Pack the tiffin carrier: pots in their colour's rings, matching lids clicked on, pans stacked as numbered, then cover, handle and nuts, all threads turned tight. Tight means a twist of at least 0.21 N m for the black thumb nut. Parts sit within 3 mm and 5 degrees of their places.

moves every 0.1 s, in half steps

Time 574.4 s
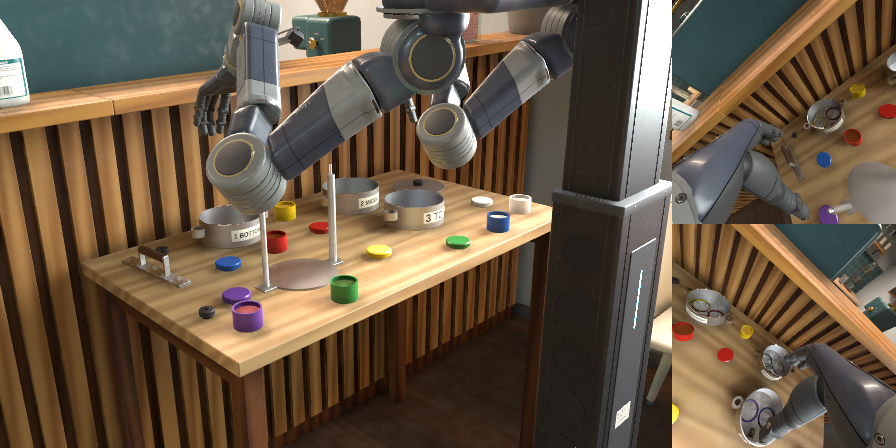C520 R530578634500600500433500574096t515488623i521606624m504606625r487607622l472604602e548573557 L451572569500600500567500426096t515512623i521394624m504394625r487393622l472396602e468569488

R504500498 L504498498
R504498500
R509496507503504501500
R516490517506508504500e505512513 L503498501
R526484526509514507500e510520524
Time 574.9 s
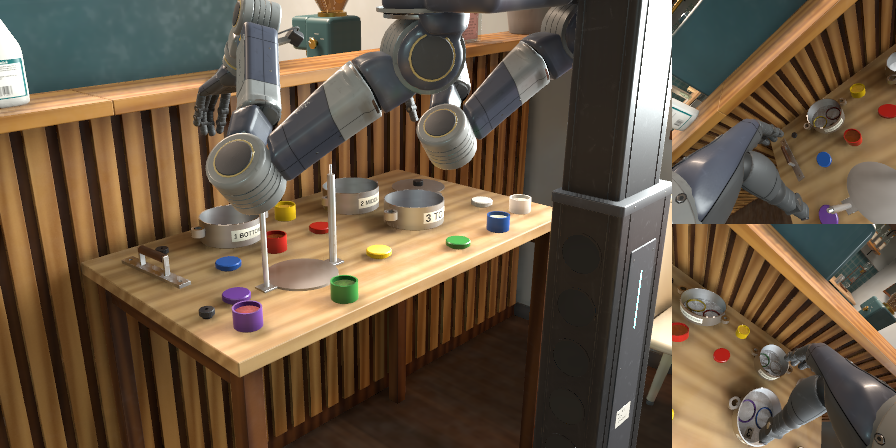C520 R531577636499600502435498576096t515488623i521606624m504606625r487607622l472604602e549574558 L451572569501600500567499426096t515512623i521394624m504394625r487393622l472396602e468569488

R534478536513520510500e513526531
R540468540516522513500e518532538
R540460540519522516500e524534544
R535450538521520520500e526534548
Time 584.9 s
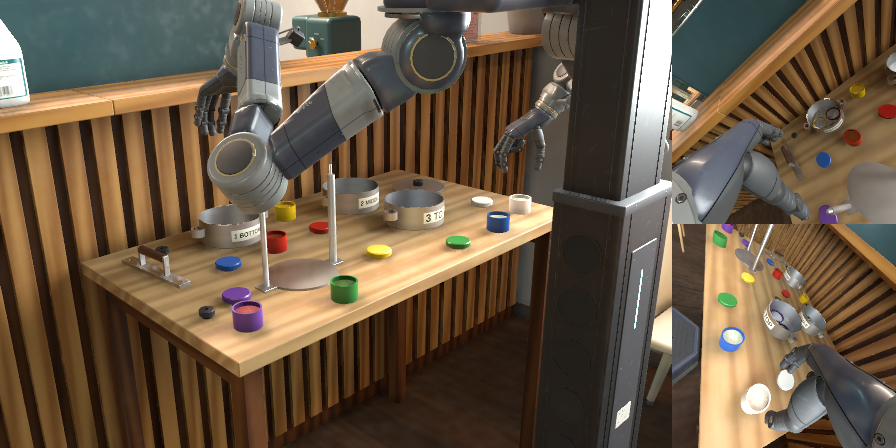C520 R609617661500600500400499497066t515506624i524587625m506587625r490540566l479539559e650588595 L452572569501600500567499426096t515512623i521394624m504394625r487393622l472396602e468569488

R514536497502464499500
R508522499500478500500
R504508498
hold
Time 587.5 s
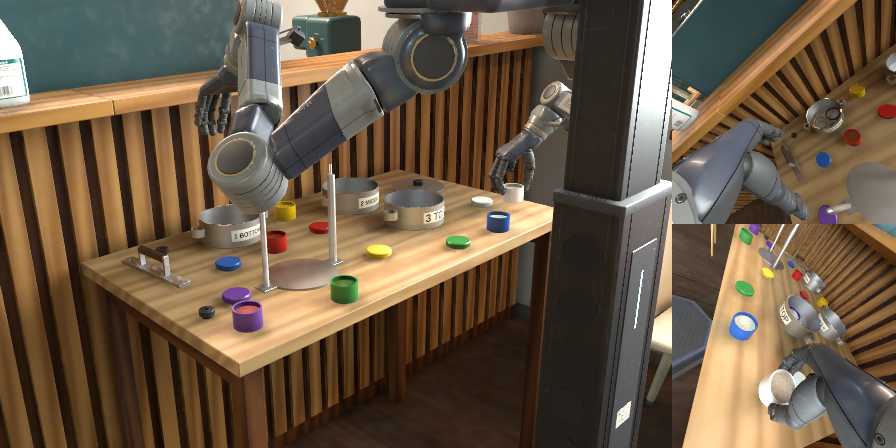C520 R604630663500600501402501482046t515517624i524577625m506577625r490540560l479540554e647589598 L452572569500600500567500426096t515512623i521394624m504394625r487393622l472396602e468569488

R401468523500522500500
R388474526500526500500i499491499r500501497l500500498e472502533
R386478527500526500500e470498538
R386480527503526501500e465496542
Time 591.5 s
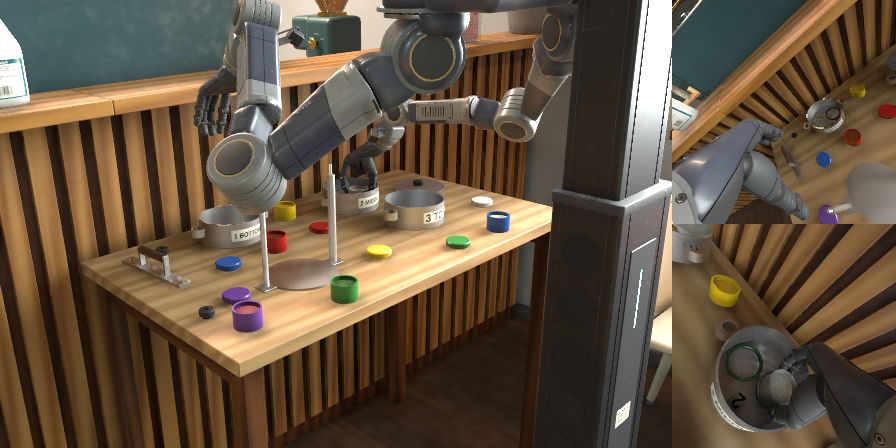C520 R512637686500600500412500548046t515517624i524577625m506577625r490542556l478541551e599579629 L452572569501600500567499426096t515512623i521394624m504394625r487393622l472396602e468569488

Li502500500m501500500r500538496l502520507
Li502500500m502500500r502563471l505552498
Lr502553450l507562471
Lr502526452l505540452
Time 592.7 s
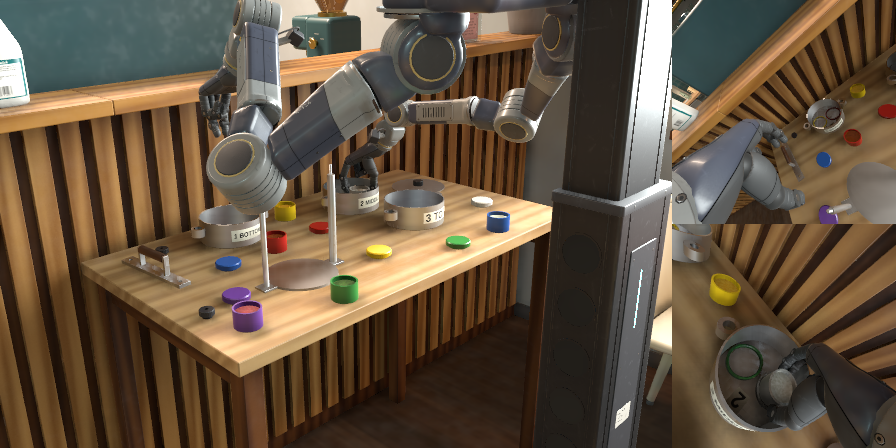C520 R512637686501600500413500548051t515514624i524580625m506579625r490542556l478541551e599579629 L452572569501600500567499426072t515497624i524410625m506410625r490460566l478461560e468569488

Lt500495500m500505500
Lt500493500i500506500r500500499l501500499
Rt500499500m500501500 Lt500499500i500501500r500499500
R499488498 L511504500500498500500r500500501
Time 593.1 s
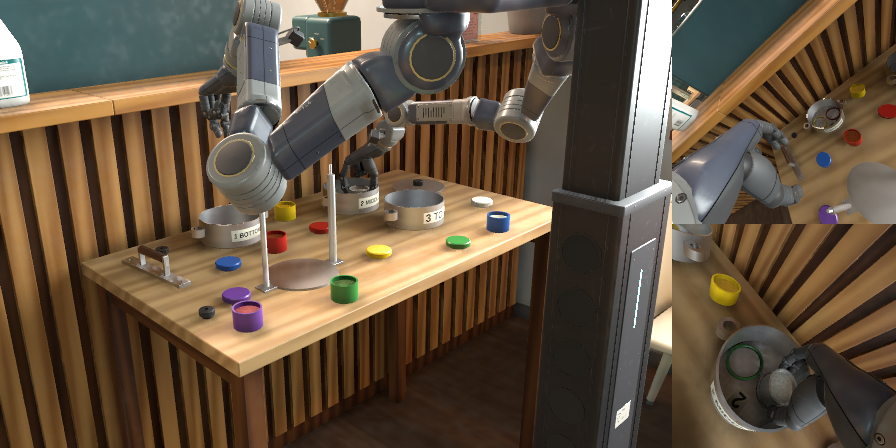C520 R512637685500600500412500548053t515513624i524581625m506581625r490542556l478541551e599579629 L452572569501600500567500426063t515492624i524414625m506413625r490460566l479461559e468569488

R499472498 L525516503500492500500r500500501
R506452498r500499502l500499502 L550534506500484500500
R511436495 L577554508501474502500l500500501
R530430483498502501500r500498503l500499504e536494509 L593570501501468502500
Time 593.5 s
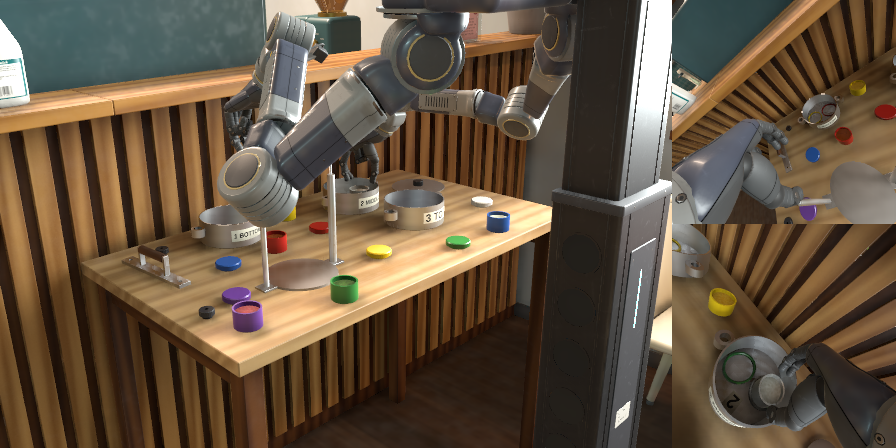C520 R513628685500600501413500548053t515513624i524581625m506581625r490541558l478541553e601578630 L462579570500600500576500435065t515494624i524413625m506413625r490460566l479461559e471575491

R556428467498508501500r500499505 L596578491500464500500
R577430456500512500500l500500503 L593582479500462500500e547552513
R587434449500514500500l500500503 L590584466500460500500e554550500
R589438449497514499500r500500502 L580582452500460500500e562548483
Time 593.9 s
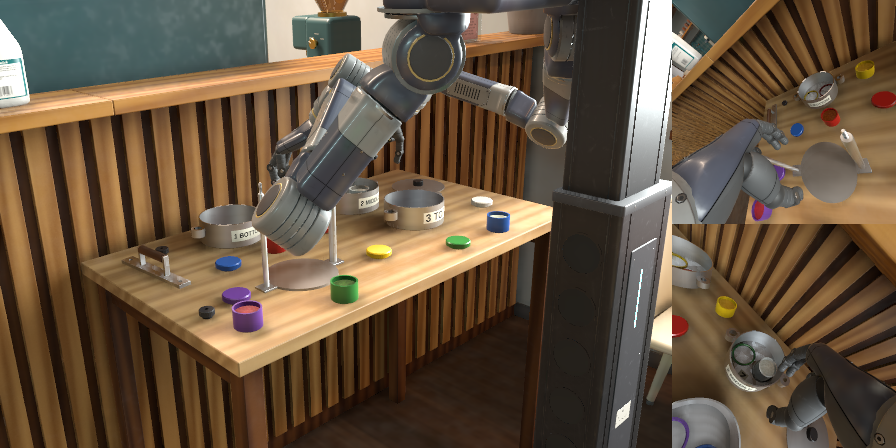C520 R528613677499600501417499555053t515513624i524581625m506581625r490540562l478540557e616583626 L482598566500600500591500459065t515494624i524413625m506413625r490460567l479461560e482587492

R588442447497514499500r500500502 L572580443500462500500e560538467
R587444447499512498500r500500502l501500501 L562576436500466500500e546520453
R584444451499512498500r500500502 L554570431497468499500e536508444
R584444451497512499500r500500502 L546562432497472499500e526498448
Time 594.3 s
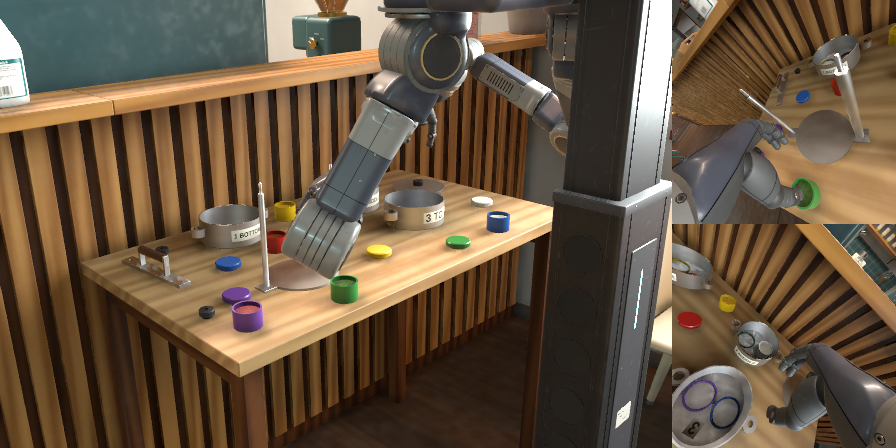C520 R549598665500600501423499564053t515513624i524581625m506581625r490540565l479540558e628587618 L497616551500600500599500488065t515494624i524413625m506413625r490460567l479461560e493592482

R587444449497514499500l500499501 L534548445499480498500e512494461
R589442449497514499500 L519530462499488498500e501492476
R585442450499512498500 L508514482
R577448456499510498500
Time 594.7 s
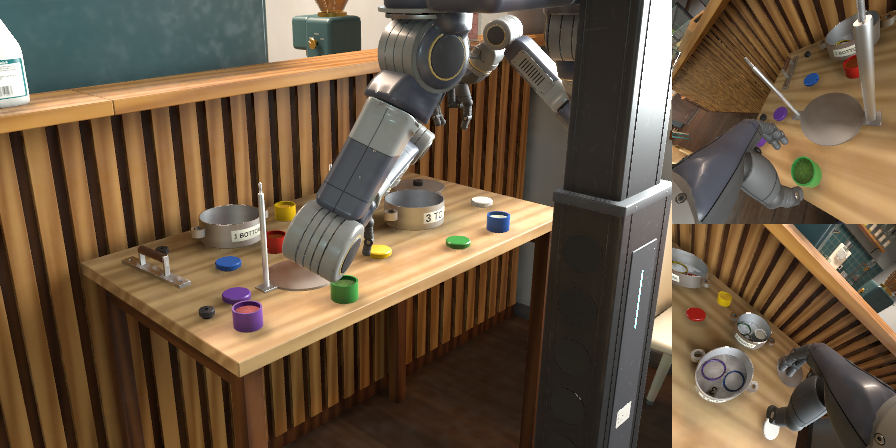C520 R568586654500600501430499572053t515513624i524581625m506581625r490540566l478539559e636589611 L501622545500600501600500496065t515494624i524413625m506413625r490460567l479461560e494590476

R557462466497508499500 L502500499
R535476479497506499500
R516490491
R505498496
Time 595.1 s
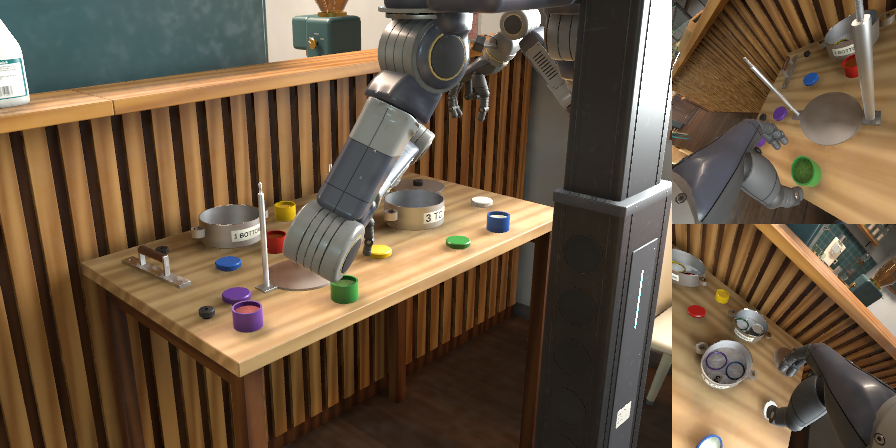C520 R575582651500600500433500574053t515513624i524581625m506581625r490540566l478539559e639588610 L501622545500600500600500496065t515494624i524413625m506413625r490460567l479461560e494591476

hold
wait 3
R499498498 L501498497
hold
hold
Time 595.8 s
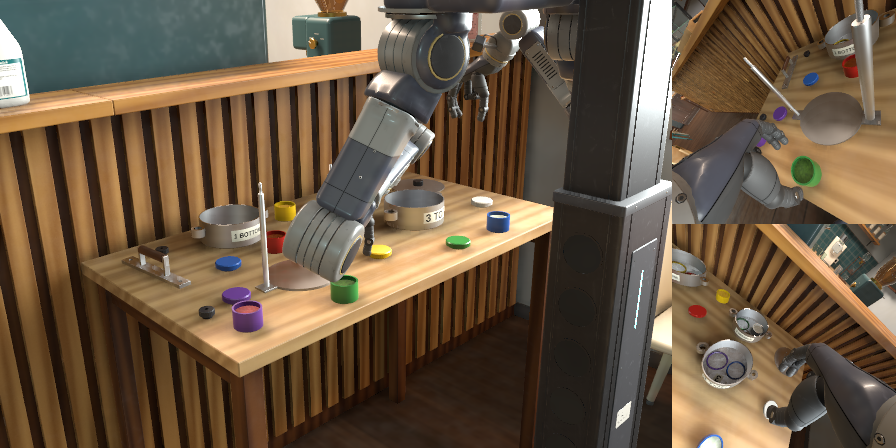C520 R574582651500600500433500574053t515513624i524581625m506581625r490540566l478539559e639588610 L501621545500600500600500495065t515494624i524413625m506413625r490460567l479461560e494591476

L500520496500498500500
L498542494
L498556494
L498562496
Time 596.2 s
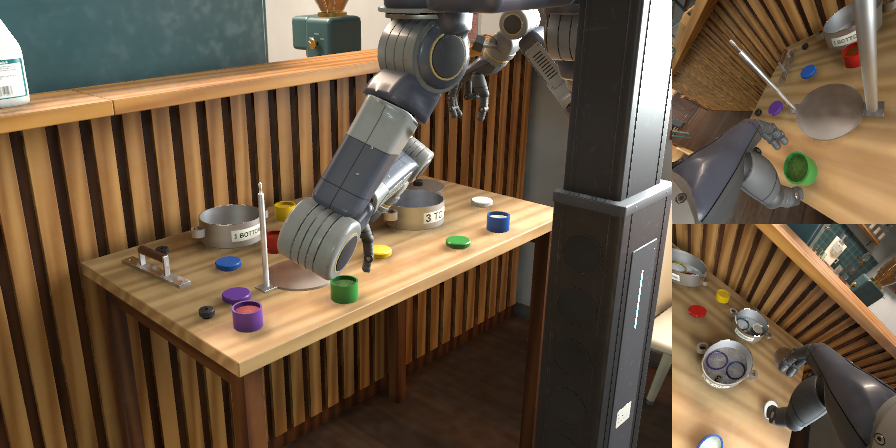C520 R575582651500600500433500574053t515513624i524581625m506581625r490540566l478539559e639588610 L501631544500600500600500496065t515494624i524413625m506413625r490460567l479461560e492589474

L499552498
L501534497
L501514497
hold
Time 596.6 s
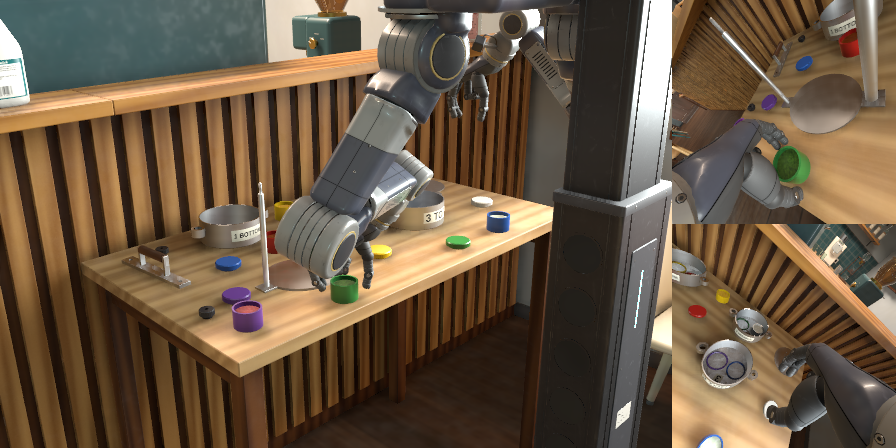C520 R574582651500600500433500574053t515513624i524581625m506581625r490540566l478539559e639588610 L501638544500600500600500496065t515494624i524413625m506413625r490460567l479461560e492588473

hold
Lt500491500i500509500m500508500
Lt500488500i500512500m500512500
Lt500488500i500512500m500512500
Lt500498500i500501500m500501500r500500499l500500499
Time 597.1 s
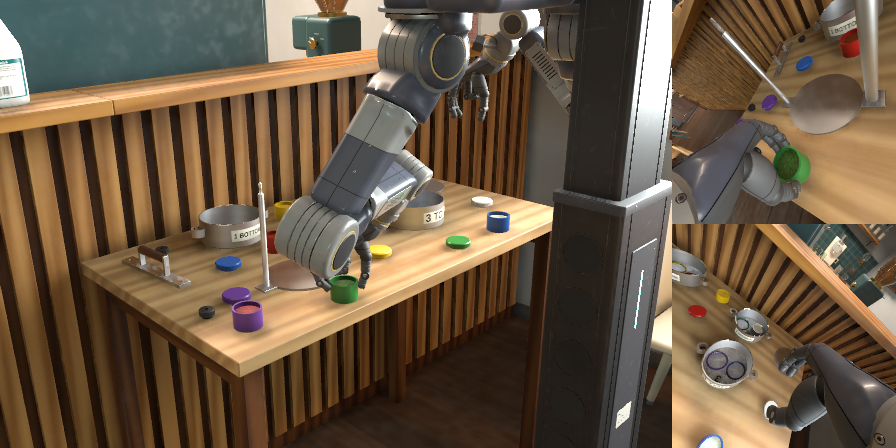C520 R574582651500600500433500574053t515513624i524581625m506581625r490540566l478539559e639588610 L500637544500600500600500496047t515486625i524423626m506423626r490460567l479461560e492588473

Lt501493499i499502499m500500499r500500498l500500498
Lt501486498i499504499m500503498r500500497l500500497
L502490499t501484498i499507499m500506498r500500497l501500497
L502472499t501484497i499511499m500510498r500500497
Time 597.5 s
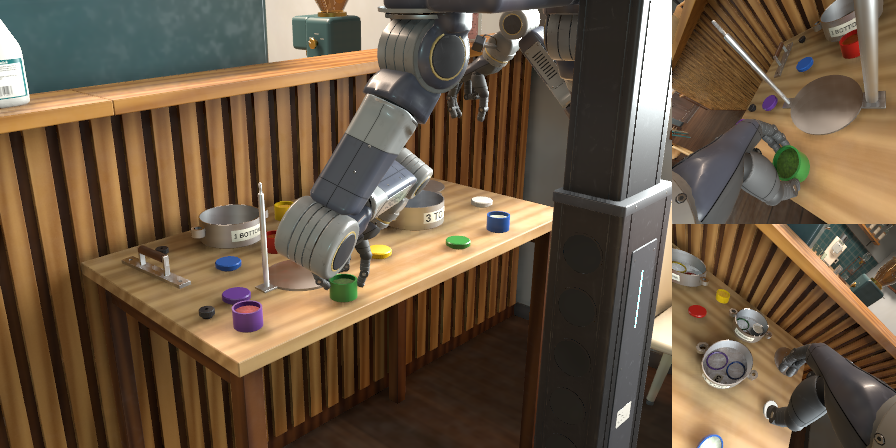C520 R574582651500600500433500574053t515513624i524581625m506581625r490540566l478539559e639588610 L500636544500600500600500497046t515483624i524422625m506422625r490460563l479461557e492588473

L502458499t501484497r500500497l501499498
L501454497r500500497l501500498
L501466497t501483497r500500497l500500498
L501484497r500500497l500500498
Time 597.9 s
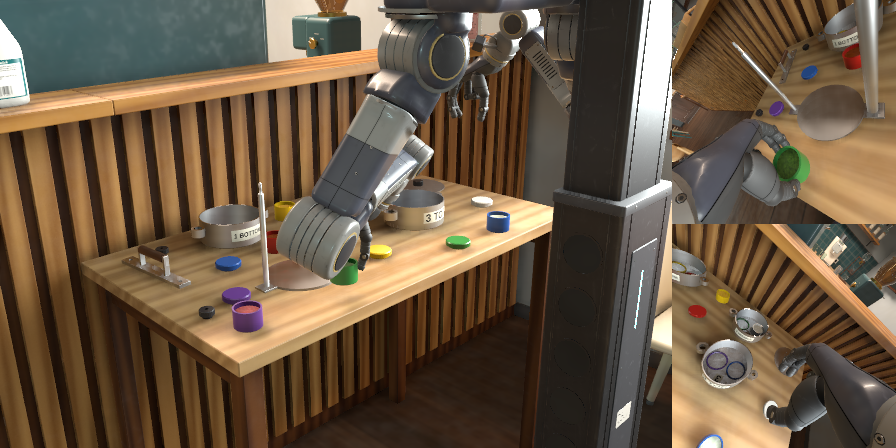C520 R575582651500600500433500574053t515513624i524581625m506581625r490540566l478539559e639588610 L501628544500600500600500496045t515484624i524423625m506423625r490460560l479460554e492589474

hold
Lr500499498l500499498
hold
B500496496
Lr500499499l500499499 B500485483
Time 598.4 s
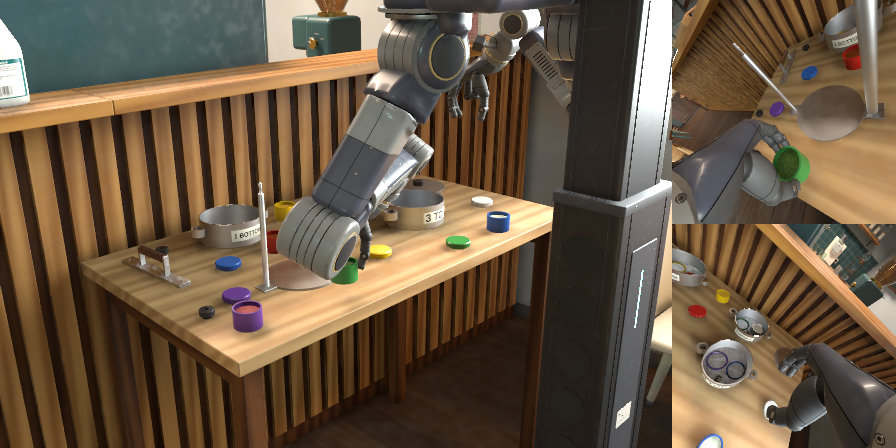C520 R575582651500600500433500574053t515513624i524581625m506581625r490540566l478539559e639588610 L501628544500600500600500496045t515484624i524423625m506423625r490459558l479459552e492589475

B500469466
L509496505499500503500 B500457453
R515504509499500503500 Lr499499499 B499452448
B499454450
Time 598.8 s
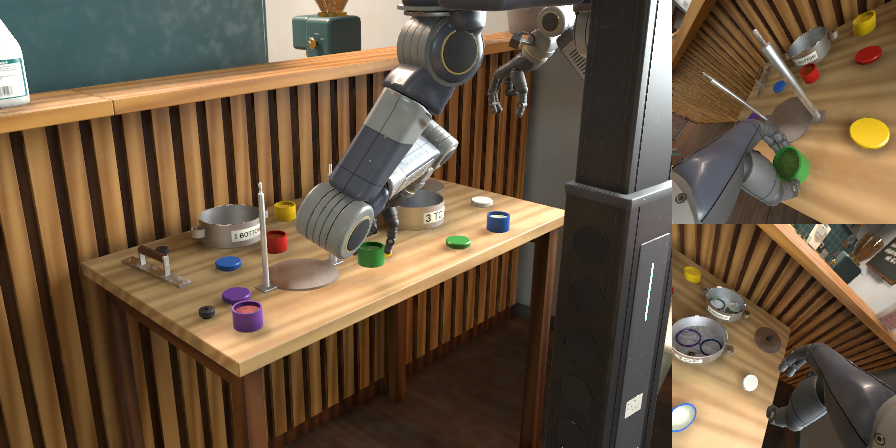C520 R605582662500600500443501582053t515513624i524581625m506581625r490540566l478539559e663588613 L517628566500600500599500483045t515484624i524423625m506423625r490458557l478458551e500589499

B500462459
B500477474
B500492491
R488496492
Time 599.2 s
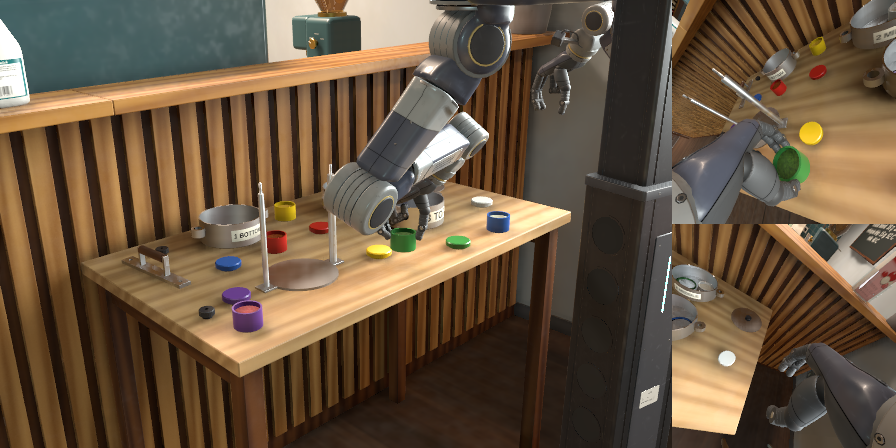C520 R627582667499600499451500587053t515513624i524581625m506581625r490540566l478539559e679588614 L531627579499600500597501475045t515484624i524423625m506423625r490458556l478458551e506588513

L494502496
hold
hold
hold
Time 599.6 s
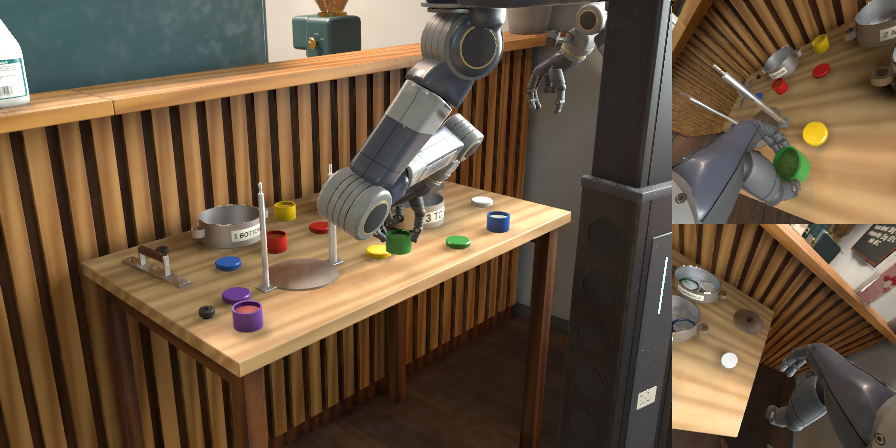C520 R624582667500600500450500587053t515513624i524581625m506581625r490540566l478539559e678588613 L529628578500600500597500475045t515484624i524423625m506423625r490458556l478458551e506589512

hold
hold
hold
hold
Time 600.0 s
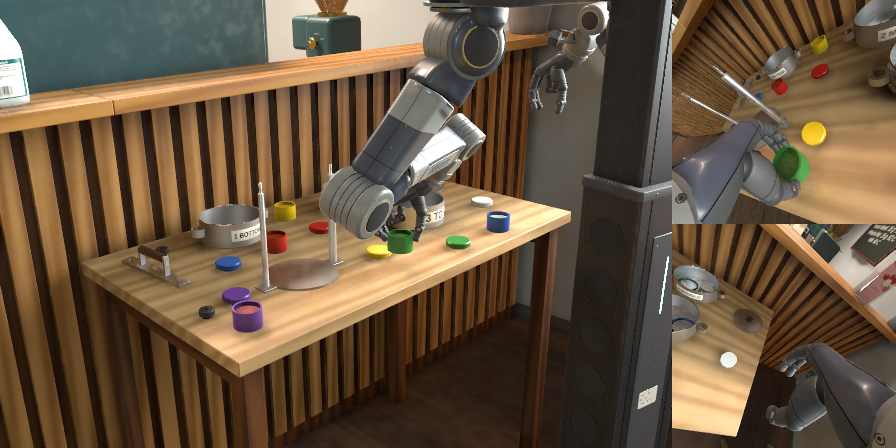C520 R624582667500600500450500587053t515513624i524581625m506581625r490540566l478539559e678588613 L529628578500600500597500475045t515484624i524423625m506423625r490458556l478458551e506589513

L495496515500504500500
L489492537500508500500
L482488568500514500500
L473486593500520500500
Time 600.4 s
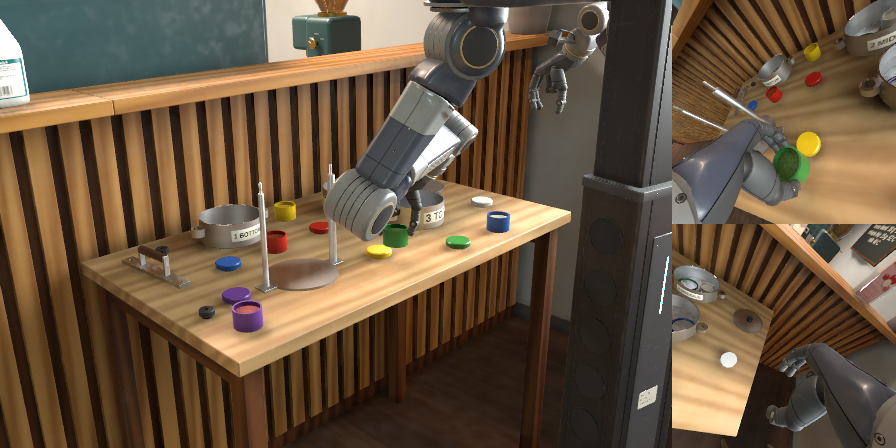C520 R624582667500600500450500587053t515513624i524581625m506581625r490540566l478539559e678588613 L527626587500600500595500469045t515484624i524423625m506423625r490458556l478458551e508591516

L468484608500524500500
L466482613503526501500e517520564
L464482614503526501500e496502575
L464482614503526501500e473484582
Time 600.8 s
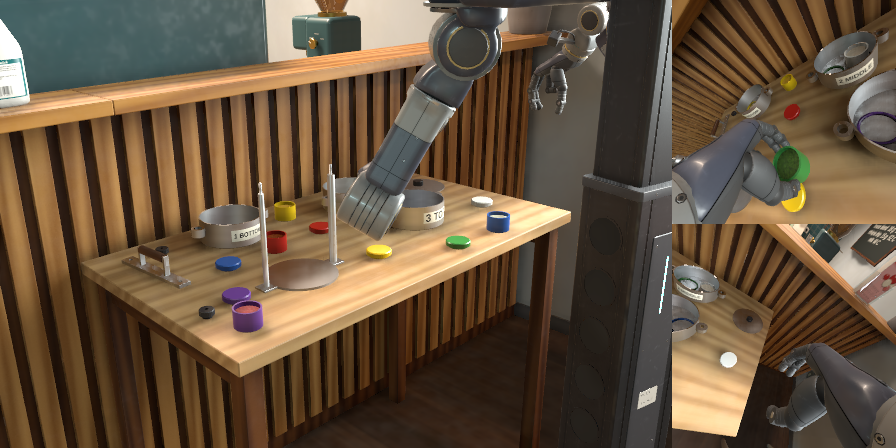C520 R624582667500600500450500587053t515513624i524581625m506581625r490540566l478539559e678588613 L520624608500600499589499454045t515484624i524423625m506423625r490458556l478458551e512595530

L465480616503524501500e459468586
L465478616503524501500e457458585
L468478617503526501500e461450580
L468480617503526501500e469448577
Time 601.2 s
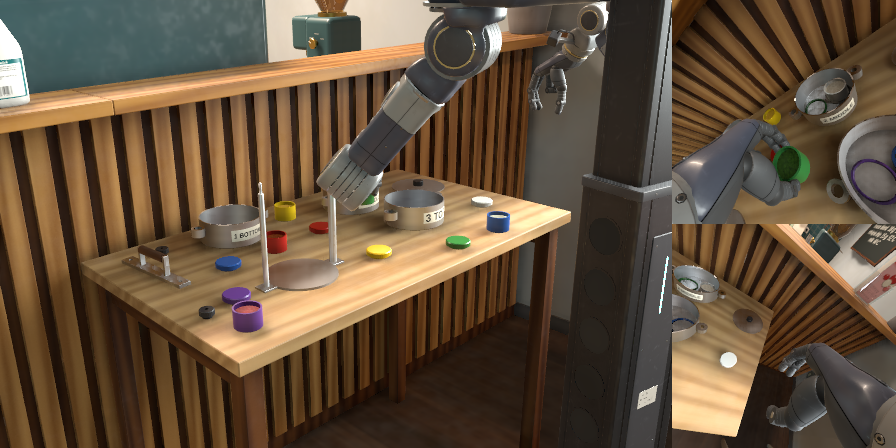C520 R624582667500600500450500587053t515513624i524581625m506581625r490540566l478539559e678588613 L512620637500600499577499436045t515484624i524423625m506423625r490458556l478458551e503587549

L465480616504526500500e477446576
L464482614504526498500e485446575
L465488611502526499500t500482497m500507499r500499499e495448573
L469498603503526501500e504452569
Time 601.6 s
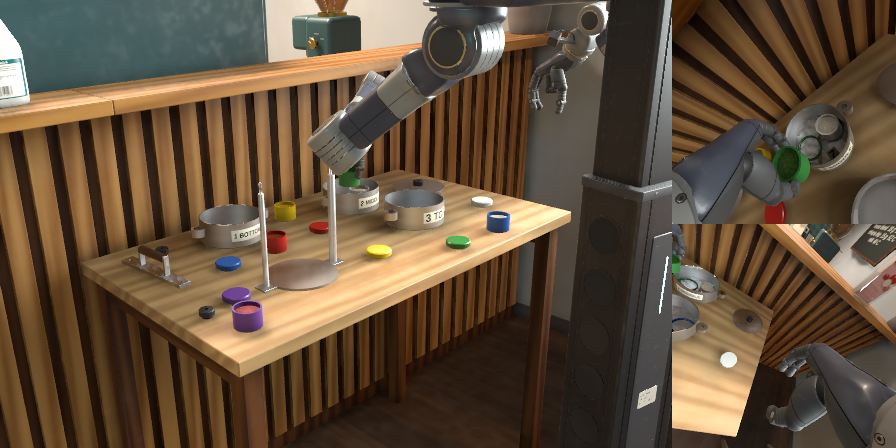C520 R624582667500600500450500587053t515513624i524581625m506581625r490540566l478539559e678588613 L504617662501600499563498422045t515484624i524423625m506423625r490458556l478458551e500575566

L477510572503516501500
L487518538
L495514513
hold
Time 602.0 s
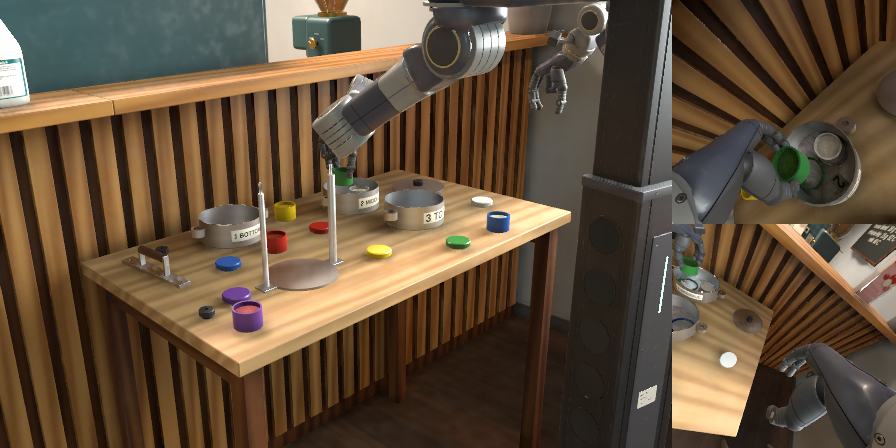C520 R624582667500600500450500587053t515513624i524581625m506581625r490540566l478539559e678588613 L501620673500600499558499418045t514484624i524423625m506423625r490457556l478458551e502571573

L498498496503500501500
hold
L499502498
L497516497
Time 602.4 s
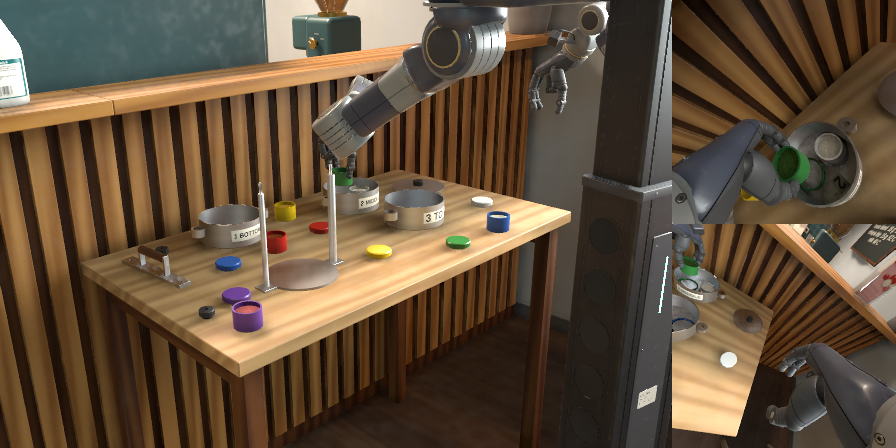C520 R624582667500600500450500587053t515513624i524581625m506581625r490540566l478539559e678588613 L501621673500600500558500418045t514484624i524423625m506423625r490457556l478458551e502572573

L496532495t503483497m500508498
L498550494
L499558498502498499500
L499548498
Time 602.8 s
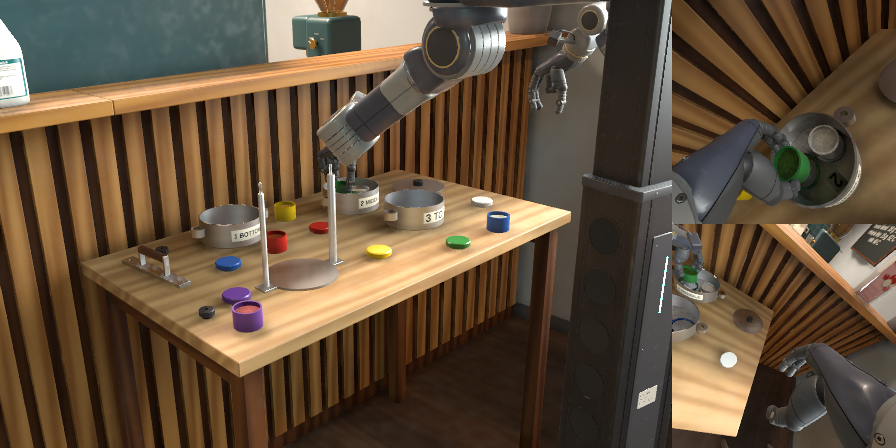C520 R624582667500600500450500587053t515513624i524581625m506581625r490540566l478539559e678588613 L500631673500600500558500419045t515484624i524423625m506423625r490457556l478458551e505575572

L499530498
L501520497
L501514497
L499508498
